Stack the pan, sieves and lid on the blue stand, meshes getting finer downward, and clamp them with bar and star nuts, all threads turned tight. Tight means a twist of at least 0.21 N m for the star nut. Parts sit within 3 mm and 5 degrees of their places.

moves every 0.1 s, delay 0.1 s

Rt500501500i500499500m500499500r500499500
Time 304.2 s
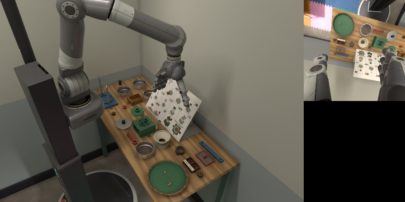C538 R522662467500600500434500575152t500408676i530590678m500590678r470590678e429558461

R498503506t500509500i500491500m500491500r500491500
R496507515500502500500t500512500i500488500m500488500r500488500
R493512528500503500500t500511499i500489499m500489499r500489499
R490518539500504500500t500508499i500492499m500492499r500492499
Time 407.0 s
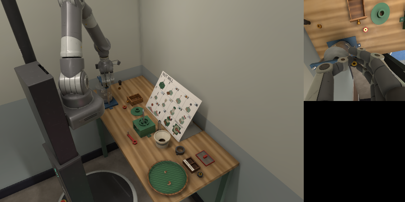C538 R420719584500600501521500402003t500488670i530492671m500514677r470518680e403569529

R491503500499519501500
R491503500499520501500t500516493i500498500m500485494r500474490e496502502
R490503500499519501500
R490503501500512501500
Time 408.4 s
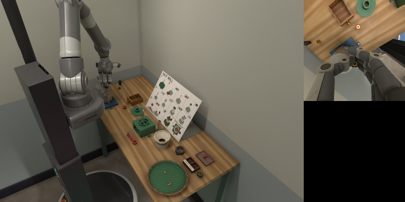C538 R419719583500600501488501401008t500488669i530492671m500520679r470524681e401569529

R486503500499496501500t500470506i500530506m500515499r500511498
R491505500499477500500t500464507m500513498r500507498
R498504501499456500500t500469503i500522503m500508499
R502500500500447500500t500493501i500514501m500501500r500500499
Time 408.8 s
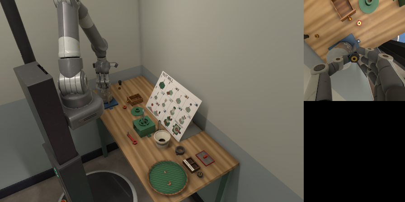C538 R415720584500600500512500401052t500459676i530520677m500534677r470533679e402569529

R501499499500446501500t500508500i500509501m500498501
R499499499500447500500t500514500
R500500500500447500500i500502500
R499500500500446500500i500501500m500499500
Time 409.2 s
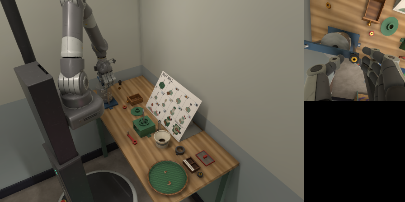C538 R415720583500600500581500441049t500461676i530531678m500533678r470533678e410569528

R500500500500446501500
R500500500500447501500
R500500501500451500500t500504500i500496500m500496500r500495500e518501499
R498501502500469500500t500505500i500495500m500495500
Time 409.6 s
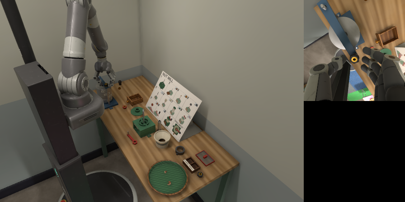C538 R416720583500600500598500518045t500465676i530532678m500533678r470533678e417569528

R497501504t500505500m500495500r500495500
R497501504500499500500t500505500i500495500m500495500r500495500
R498501503t500505500i500495500m500495500r500495500
R499501502t500505500i500495500m500495500r500495500
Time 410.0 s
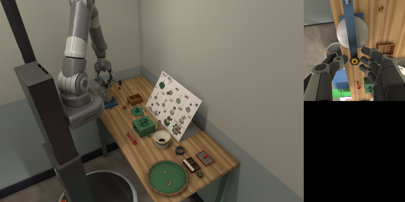C538 R414720585500600500593500536033t500470676i530526678m500527678r470526678e418570529

Rt500505500i500495500m500495500r500495500
Rt500505500i500495500m500499500r500495500
Rt500505500i500495500m500501500r500495500
Rt500505500i500495500r500495500
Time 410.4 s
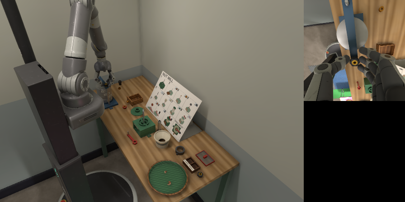C538 R414720586500600500593500536025t500476676i530520678m500524679r470520678e418570529

Rt500499500i500495500r500495500
Rt500499500i500495500r500495500
Ri500495500r500499500
Ri500495500
